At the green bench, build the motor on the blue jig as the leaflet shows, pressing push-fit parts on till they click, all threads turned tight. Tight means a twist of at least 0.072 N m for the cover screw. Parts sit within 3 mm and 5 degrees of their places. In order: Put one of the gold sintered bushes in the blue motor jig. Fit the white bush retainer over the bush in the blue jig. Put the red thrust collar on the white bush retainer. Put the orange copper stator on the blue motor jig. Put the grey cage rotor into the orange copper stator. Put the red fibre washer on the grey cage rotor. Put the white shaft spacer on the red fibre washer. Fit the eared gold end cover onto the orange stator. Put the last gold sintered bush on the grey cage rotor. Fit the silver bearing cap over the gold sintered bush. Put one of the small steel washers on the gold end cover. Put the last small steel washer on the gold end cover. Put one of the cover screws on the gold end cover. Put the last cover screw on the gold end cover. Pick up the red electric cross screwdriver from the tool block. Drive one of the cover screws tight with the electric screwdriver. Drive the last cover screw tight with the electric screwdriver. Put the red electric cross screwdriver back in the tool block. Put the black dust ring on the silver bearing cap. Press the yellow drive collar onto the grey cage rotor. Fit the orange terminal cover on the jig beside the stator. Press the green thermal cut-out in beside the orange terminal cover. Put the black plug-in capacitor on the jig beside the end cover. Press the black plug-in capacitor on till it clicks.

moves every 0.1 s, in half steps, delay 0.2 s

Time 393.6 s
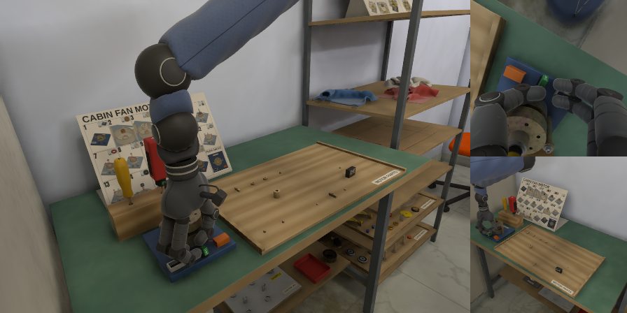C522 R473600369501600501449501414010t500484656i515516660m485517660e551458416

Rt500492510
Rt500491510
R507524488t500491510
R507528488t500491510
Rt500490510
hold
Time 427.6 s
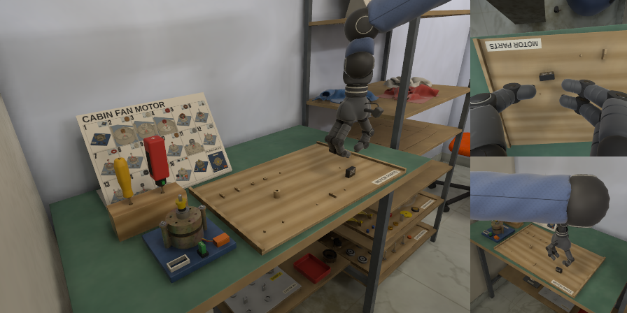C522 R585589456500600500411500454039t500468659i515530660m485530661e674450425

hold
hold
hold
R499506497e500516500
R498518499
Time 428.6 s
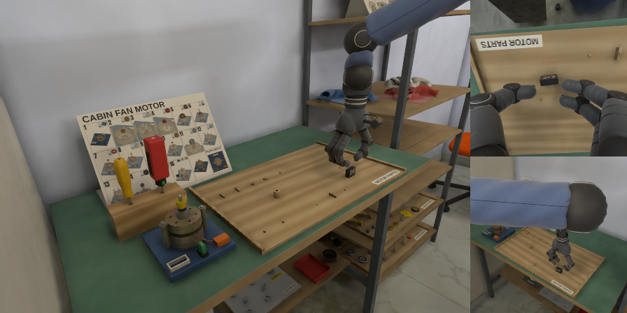C522 R585598456500600500411500454039t500468659i515530660m485530661e673455425

R499510497
R501504496
hold
hold
hold
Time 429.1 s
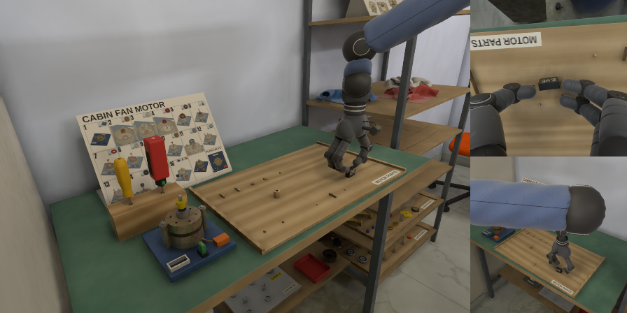C522 R585601456500600500411500454039t500468659i515530660m485530661e672457425

hold
Rt500504500i500496500m500495500
Rt500505500i500495500
Ri500495500m500494500
Rt500503500i500495500m500494500
Rt500503500i500495500m500494500
Rt500503500i500495500m500494500
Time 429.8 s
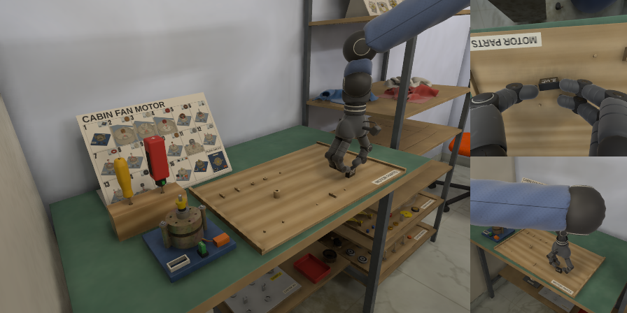C522 R585601456500600500411500454030t500473659i515525660m485524661e672457425

Rt500498500i500500499m500494500
Rt500498499i500500499m500494499
Rm500494499
Rm500495499
Rm500495500
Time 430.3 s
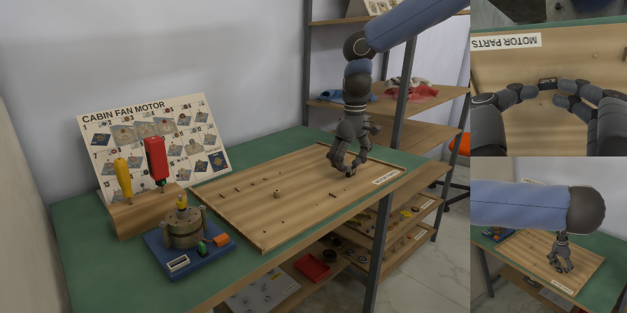C522 R585601456500600500411500454025t500472659i515524660m485516660e672457425

Rm500496500
Rm500496500
Rt500504500i500499500m500500499
Rt500506499i500497499m500499499
Rt500508500i500495500m500498500
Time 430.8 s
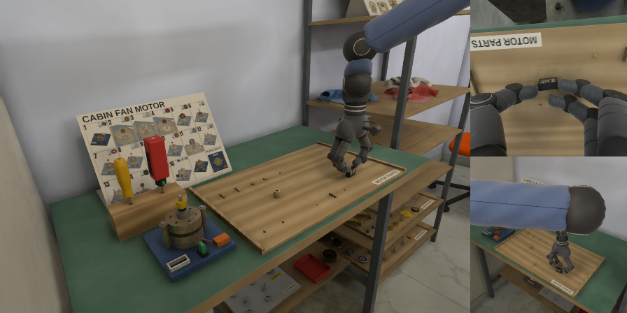C522 R585601456500600500411500454022t500471659i515524660m485509660e672457425

Rt500503500i500499500m500500501
Rt500504498i500497499m500499500
Rt500505497i500495497m500499499
hold
Rt500506498i500493498m500497499
hold
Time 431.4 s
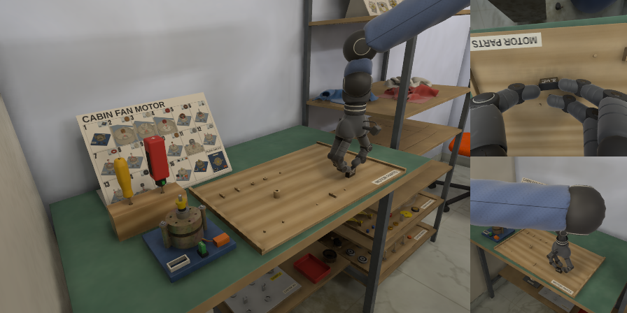C522 R585601456500600500411500454019t500475659i515525660m485507659e672457425

Ri500493498
R499496497
R497484497
R494470493
R481460482
R462456469
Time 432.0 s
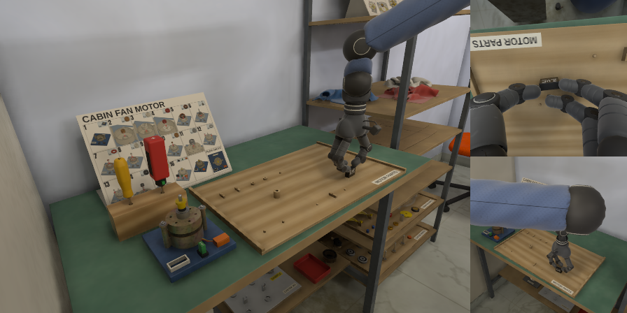C522 R585599456500600500411500454017t500476659i515526661m485505658e673456425

R440460455e463484514
R426468445e446490519
R415472437e439492520
R410474431e433496520
R411474429e429502519
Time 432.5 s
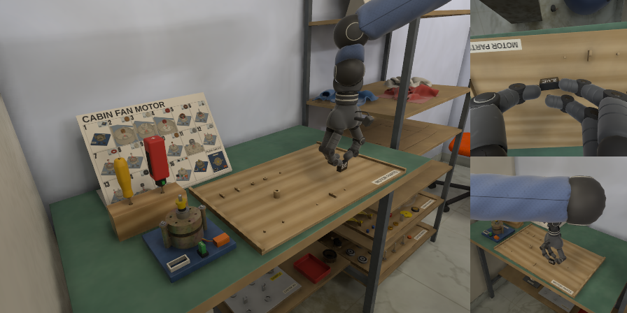C522 R571590446500600500411500454017t500476659i515526661m485505658e663452429

R407470428
R410476427498502499500
R409476428
R406474430
R408476430e405490510
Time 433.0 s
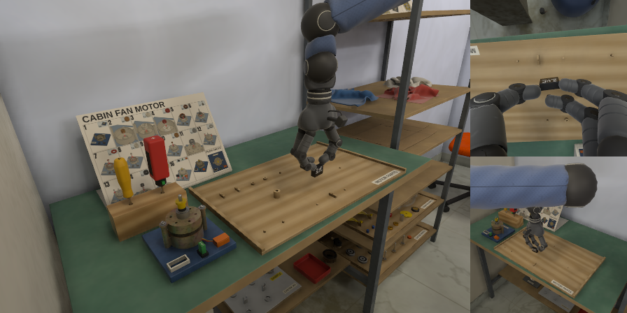C522 R546584427500600500411500455017t500476659i515526661m485505658e641452434

R407474428e399484508
R407472428e401492502
R407472428500502500500
R410478431
R408478430e401500491
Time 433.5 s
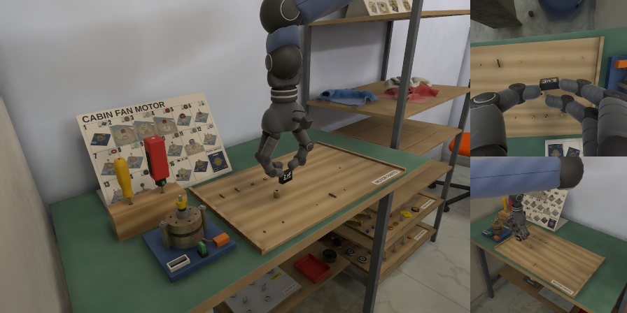C522 R521577409500600500411500455017t500476659i515526661m485505658e614450435

R408478430e399494486
R405482427i500492496e395496483
R406486425e386470473
R407492428e385470466
R409496428499502502500e396492464
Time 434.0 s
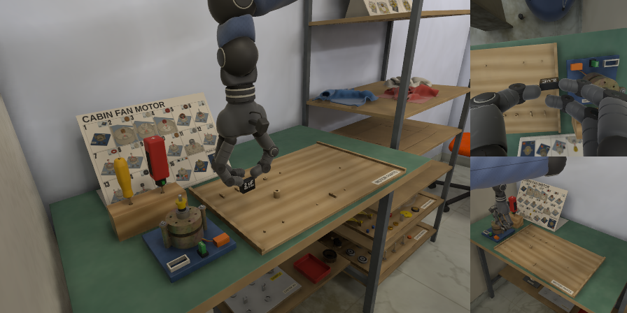C522 R497573391500600500410500456017t500476660i515526661m485505658e584447430

R409512428499502502500
R412522432
R420540439
R434554448e423544461
R458562463
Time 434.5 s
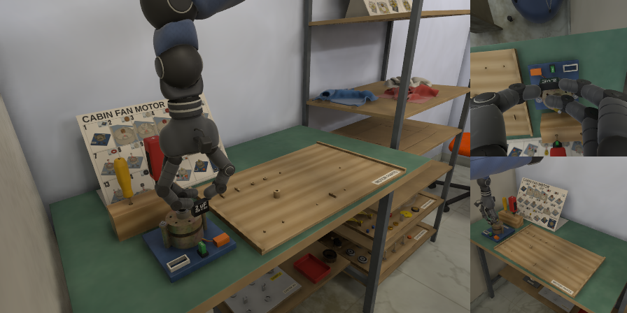C522 R472576373500600500410500457017t500476660i515526661m485505658e557451419

R476560478
R491550490
R498536495
R501518498
hold
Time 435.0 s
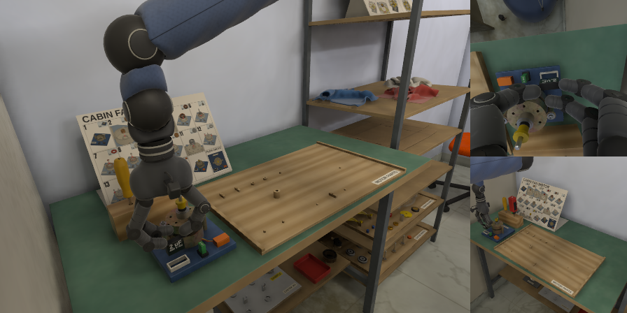C522 R463591366500600500410500457017t500476660i515526661m485505658e549461414

R499498497
hold
hold
R501506498498502499500
R501512498496502499500
R501514498
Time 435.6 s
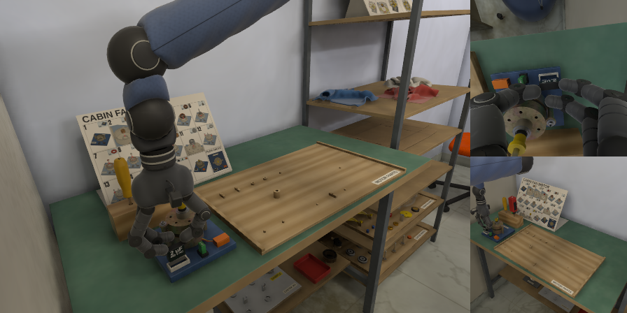C522 R463593366500600500410500457017t500476660i515526661m485505658e549462415

R499510497
hold
hold
hold
R501500498501500498500
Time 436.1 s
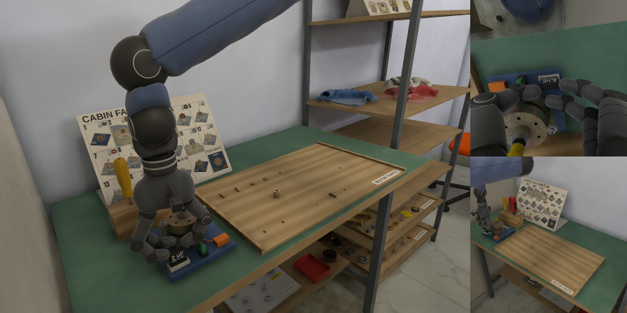C522 R463596366500600498409499457017t500476660i515525661m485505658e549464414

hold
hold
R499500496
R501502496
R501502498
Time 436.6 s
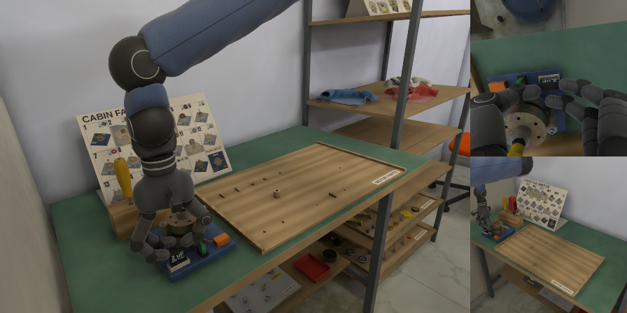C522 R464596366501600498409500457017t500476660i515525661m485505658e548464414

R499504497
hold
hold
R501500496
R501498496
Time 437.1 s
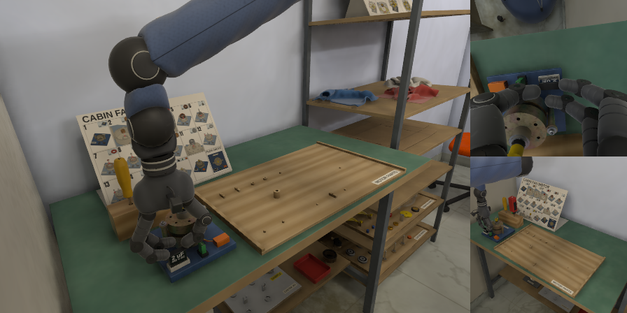C522 R464597366501600498410500457017t500475659i515525660m485505658e548464414

R501496496
R499494496
R499494497
hold
hold
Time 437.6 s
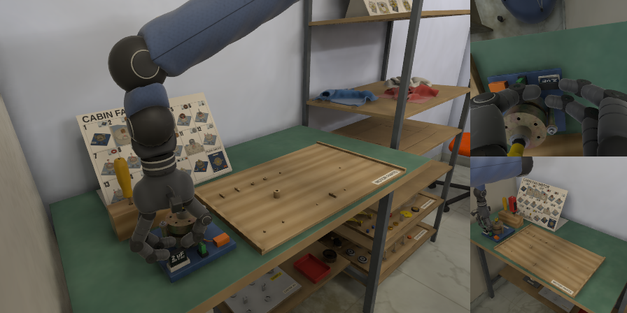C522 R464596366501600498410500457017t500476660i515525660m485505658e548464414

hold
R501498498500498500500
R501498498500494500500
R499498497500492500500
R499498497500492500500
hold
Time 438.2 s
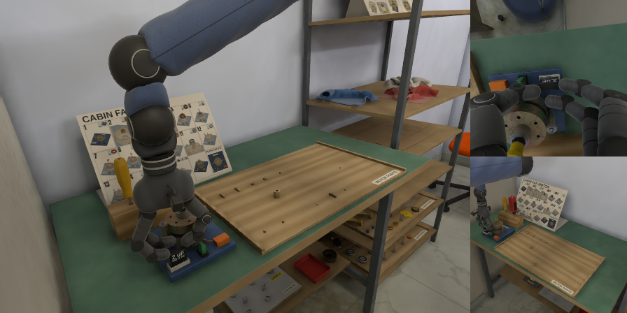C522 R464596366501600498411500454017t500476660i515525660m485505658e548464414

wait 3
R499498496
hold
R499500497
R499500497
hold
hold
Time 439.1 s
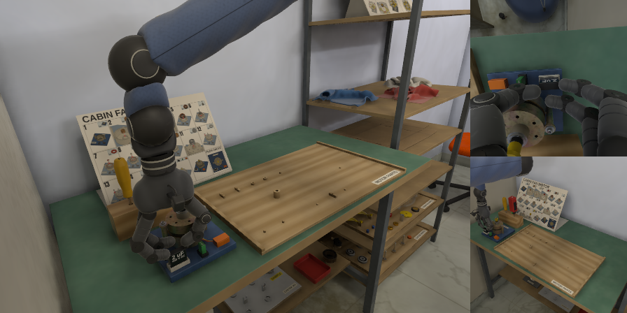C522 R463596366501600498412500453017t500476660i515525660m485505658e548464414

hold
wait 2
R499500496
hold
hold
R499500497
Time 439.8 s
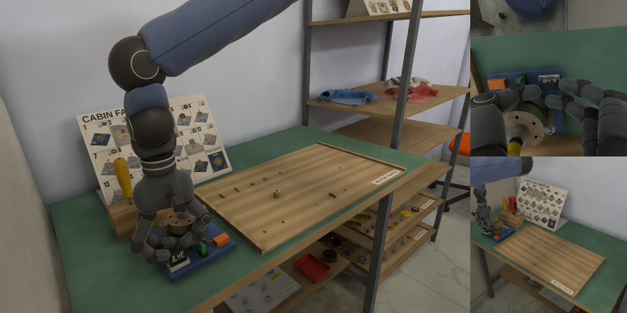C522 R463596366501600498412500453017t500476660i515525660m485505658e548464414

hold
hold
R499502496t500507497
Rt500511495i500489496m500497498
R499504497t500513493i500486495m500495497
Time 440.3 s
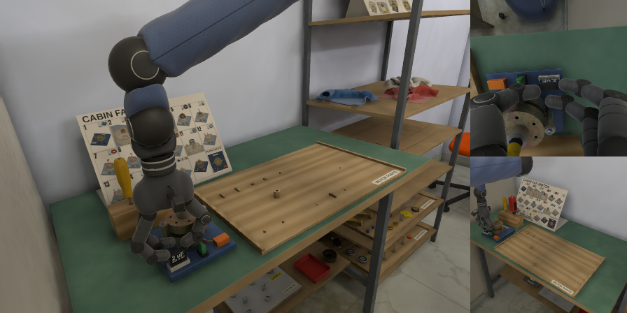C522 R463597366501600498412500453017t500476660i515525660m485505658e548464414

R499504497m500495497
R499504496t500514493i500485494m500496498
R499504496
Rt500513494i500484493m500499500
R499504497
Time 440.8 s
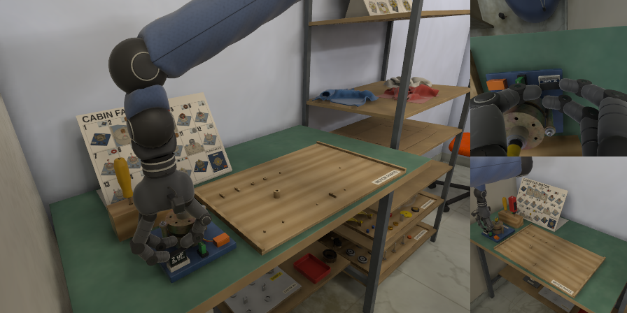C522 R464597366501600498412500453014t500477659i515526661m485500655e548464414

hold
hold
R501506498
R501508498
R501510498
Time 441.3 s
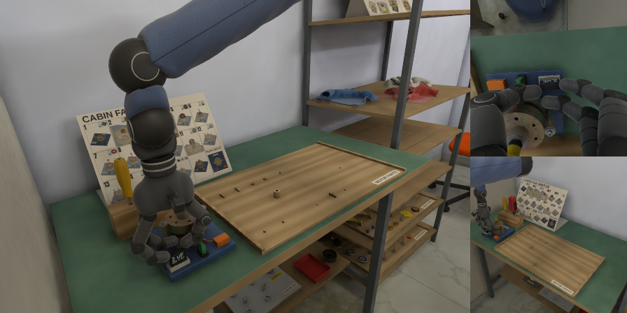C522 R464597366501600498412500453013t500477659i515527661m485499655e548465414

R501510498
R501510498
R499512497
R499514497
R499514497t500512495i500484494
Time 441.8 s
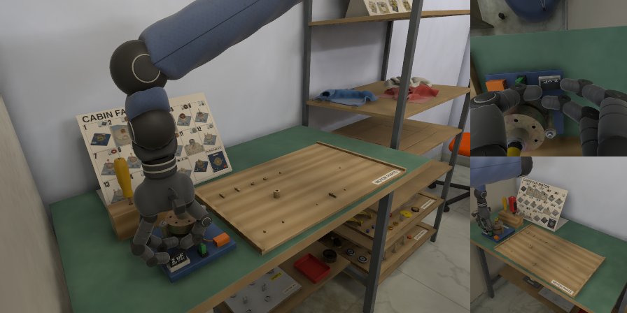C522 R464598366501600498412500453013t500478658i515528661m485499655e548465414

R499516497
R501516498
hold
hold
R501516498501500503500
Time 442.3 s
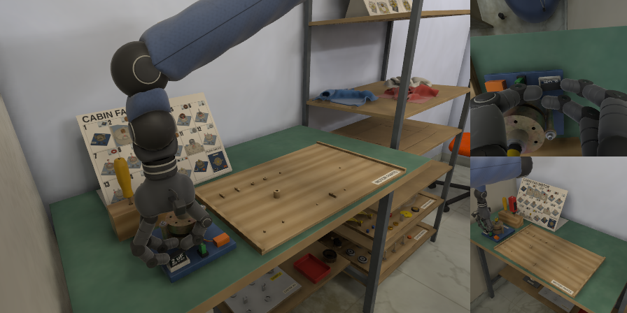C522 R464598366501600497412500453013t500478657i515528661m485499655e548466414

R501516498499500504500
R502516501499500504500
R502516501499500504500e511508506
R502516501501500504500
R503516499501500504500
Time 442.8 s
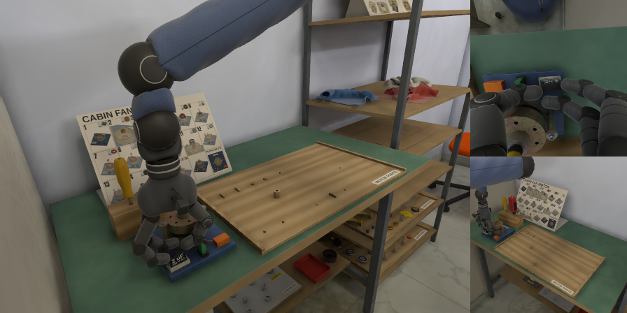C522 R464599366498600495412496452013t500479657i515529661m485499655e551466416

hold
hold
R500506500t500508496i500487496
R500500500t500503499i500495499
R500498500t500499500i500501500m500501500
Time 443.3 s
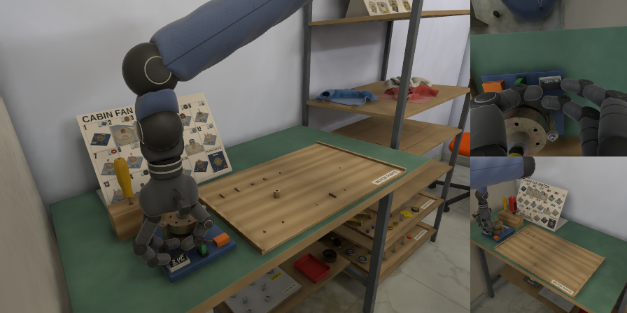C522 R464599366497600496412496452013t500479658i515529661m485499655e552466416

Rt500498500i500502500m500502500
Rt500496500i500504500m500504500
R501498498499500502500t500495500i500505500m500505500
Rt500490502i500507503m500520503
Rt500490502i500503500m500523504
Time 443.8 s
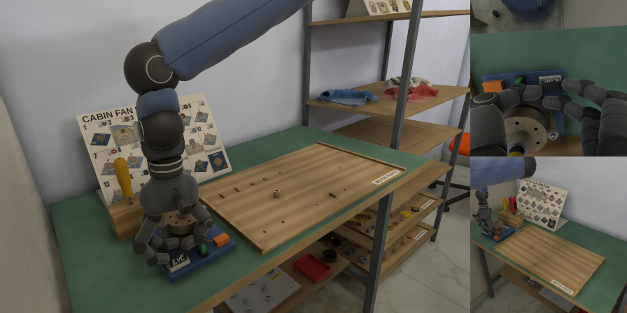C522 R464599367496600495412495453019t500476657i515532661m485503655e553466417

Ri500499498m500520503
Rt500494502i500495497m500511502
R501494498i500494498
R501482496503500499500i500494500m500502501
R491482488506500496500t500498501i500496500
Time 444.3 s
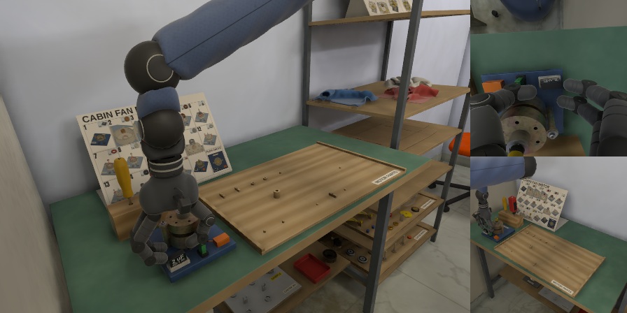C522 R464598367496600495412494452039t500467659i515531660m485526659e553465417

R477490475507500494500t500504499
R474502471507500494500t500505499
R482508480
R493508491
R501506498t500501500
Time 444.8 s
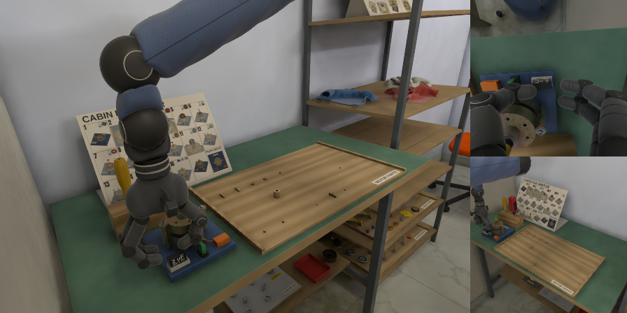C522 R460596363500600500412500452036t500469659i515528660m485527660e546464412

R501506498
R499508497
R499508496
R498510495
R498512495t500501501
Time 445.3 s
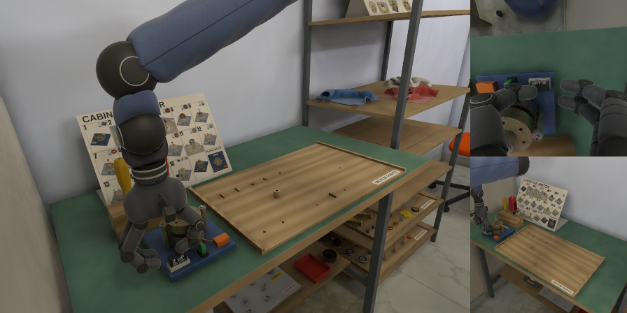C522 R460598363500600500412500452035t500470658i515528660m485527660e544466411

R498514495
R498516495
R498518495t500501503e499510497
R498520495499500502500
R496522494t500501505
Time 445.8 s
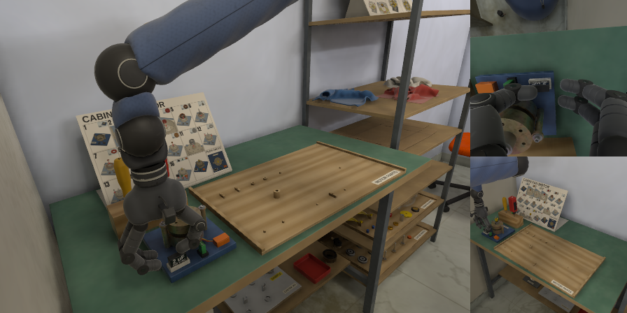C522 R460599363501600501412501452035t500470656i515528660m485527660e543466410

hold
Rt500501506
R498522495t500501506
Rt500501507
Rt500501507
R496512494t500501507
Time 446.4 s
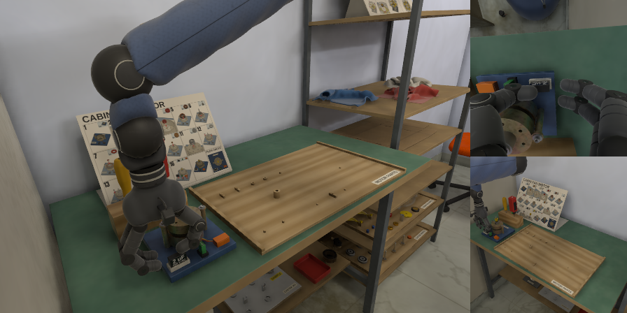C522 R460599363502600502412503453034t500471656i515528660m485527660e542465409

R496494494t500499508i500502500m500503500
R501470496t500490510i500511506m500511506
R510444497t500484510i500512509m500513509
R525416501t500488505i500510508e537448528
R542400502t500496500e542430530
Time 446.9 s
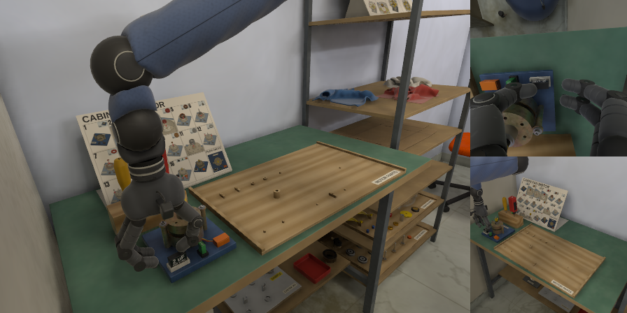C522 R460593363501600501412501452051t500462668i515536665m485536665e544462412

R554396505t500499499i500501501
R553394507t500501498
R547412505t500501498e544426520
R540422506t500501499e528408506
R531444503e522432504
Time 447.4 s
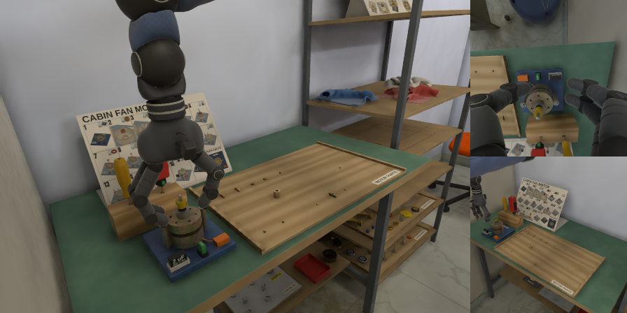C522 R473567364499600500412499452060t500458668i515541669m485541669e557442419

R525468501e519468505
R517486500
hold
hold
hold
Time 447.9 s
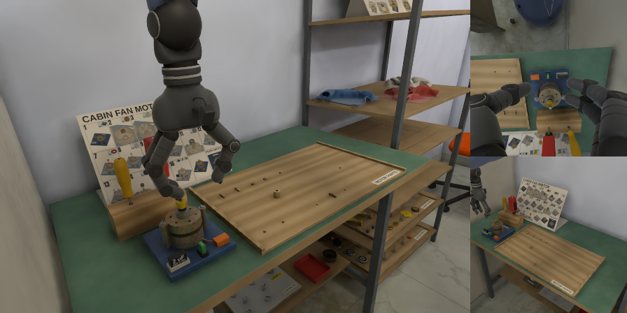C522 R479559365500600500412500452060t500458668i515541669m485541669e562432420

hold
hold
hold
hold
hold
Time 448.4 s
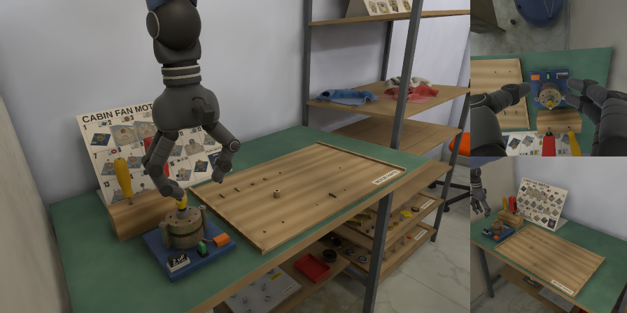C522 R479559365500600500412500452060t500458668i515541669m485541669e562432420

hold
hold
hold
hold
hold
